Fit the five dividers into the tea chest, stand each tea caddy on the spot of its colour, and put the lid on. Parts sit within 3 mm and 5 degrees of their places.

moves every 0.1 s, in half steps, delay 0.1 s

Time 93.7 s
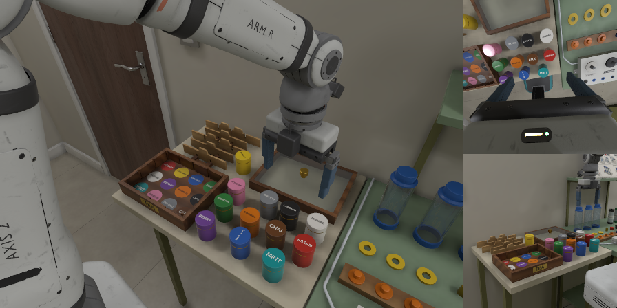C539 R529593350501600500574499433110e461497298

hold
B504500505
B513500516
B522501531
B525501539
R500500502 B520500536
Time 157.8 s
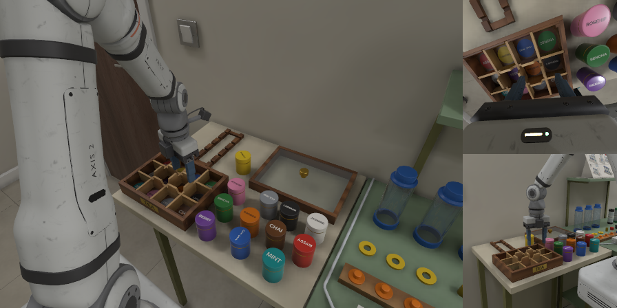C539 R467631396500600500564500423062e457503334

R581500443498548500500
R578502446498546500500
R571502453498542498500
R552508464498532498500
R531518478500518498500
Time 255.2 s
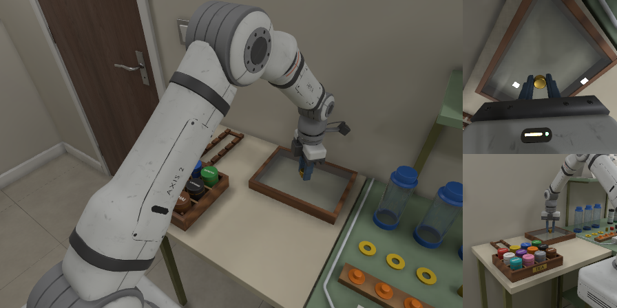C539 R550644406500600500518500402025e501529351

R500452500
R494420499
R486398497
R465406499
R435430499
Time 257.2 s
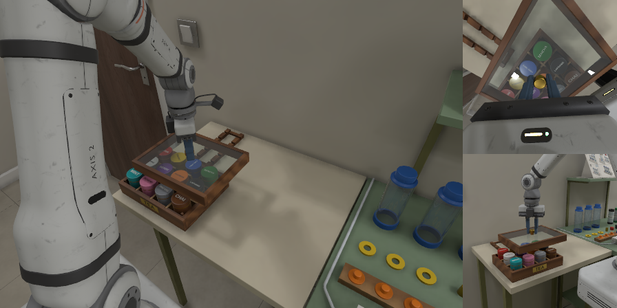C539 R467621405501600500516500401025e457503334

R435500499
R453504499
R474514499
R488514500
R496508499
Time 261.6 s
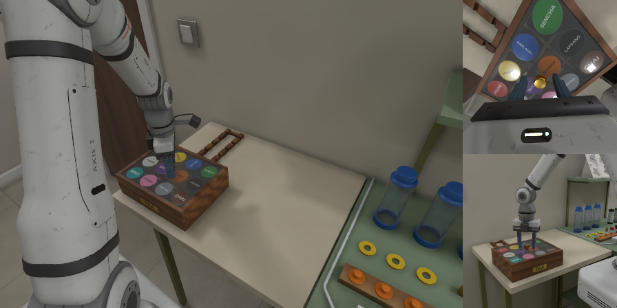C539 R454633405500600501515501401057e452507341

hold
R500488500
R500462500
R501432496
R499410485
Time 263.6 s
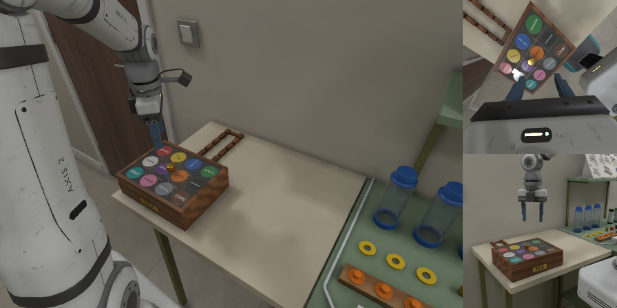C539 R453601398500600500515500401060e451497316

done
